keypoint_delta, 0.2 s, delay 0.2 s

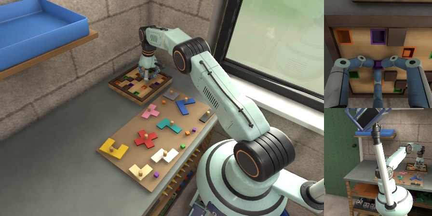R -30 707 958, 0 100 0, -91 0 -41, 20, tips 0 -19 133, 15 8 132, -15 8 133. Base. Camera 737, 5 69 72, 100 -7 0

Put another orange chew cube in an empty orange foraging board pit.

R501491497504500503496500499t500500500i500500500m500500500 B500500500
